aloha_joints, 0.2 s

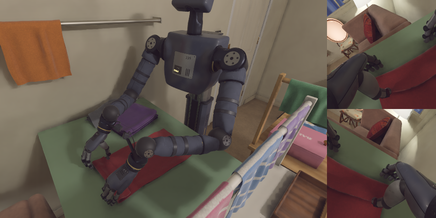R joints 29 13 -35 90 7 -74 49, 600 -84 835, 3 17 -98, 99 -17 0, 63, tips 15 9 124, 21 86 125, 4 88 125, -13 88 122, -27 90 109. L joints 35 16 -36 81 26 -64 27, 629 83 835, -3 -18 -98, -99 16 0, 61, tips 15 -10 124, 21 -85 125, 4 -87 125, -13 -88 122, -28 -90 109. Torso joints 730. Base. Camera 827 459 1441, -66 -54 -53, -65 76 3
[0.612, 0.271, -0.628, 1.411, 0.447, -1.121, 0.466, 0.63, 0.015, -0.010, 0.124, 0.021, -0.085, 0.125, 0.004, -0.087, 0.125, -0.013, -0.088, 0.122, -0.028, -0.090, 0.109, 0.500, 0.222, -0.617, 1.578, 0.116, -1.293, 0.858, 0.66, 0.015, 0.009, 0.124, 0.021, 0.086, 0.125, 0.004, 0.088, 0.125, -0.013, 0.088, 0.122, -0.027, 0.090, 0.109, 0.730, 0.000, 0.000, 0.000]

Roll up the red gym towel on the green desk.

[0.610, 0.266, -0.632, 1.391, 0.445, -1.109, 0.460, 0.68, 0.015, -0.007, 0.125, 0.021, -0.087, 0.125, 0.004, -0.087, 0.125, -0.013, -0.087, 0.122, -0.028, -0.090, 0.109, 0.496, 0.217, -0.619, 1.557, 0.117, -1.282, 0.856, 0.68, 0.015, 0.007, 0.124, 0.021, 0.087, 0.125, 0.004, 0.087, 0.125, -0.013, 0.088, 0.122, -0.027, 0.090, 0.109, 0.730, 0.000, 0.000, 0.000]
